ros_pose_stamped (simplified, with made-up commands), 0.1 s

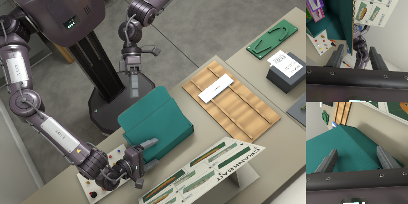R 672 -137 101, 5 85 -52, 38 -50 -78, 85. L 533 -63 281, 64 -62 -45, 54 -5 84, 54. Base. Camera 985 -203 1067, -43 18 -88, 67 72 -17
right_pose: {position: {x: 0.6715, y: -0.1369, z: 0.1007}, orientation: {x: -0.858, y: -0.154, z: -0.117, w: 0.476}}
right_gripper: {position: 0.0845}
left_pose: {position: {x: 0.5327, y: -0.0628, z: 0.2809}, orientation: {x: 0.715, y: 0.463, z: 0.121, w: 0.510}}
left_gripper: {position: 0.0539}
base: {forward: 0.0000, left: 0.0000, turn_left: 0.000}

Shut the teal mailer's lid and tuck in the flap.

right_pose: {position: {x: 0.6706, y: -0.1358, z: 0.1016}, orientation: {x: -0.858, y: -0.154, z: -0.117, w: 0.476}}
left_pose: {position: {x: 0.5344, y: -0.0672, z: 0.2731}, orientation: {x: 0.715, y: 0.463, z: 0.121, w: 0.510}}
base: {forward: 0.0000, left: 0.0001, turn_left: 0.000}
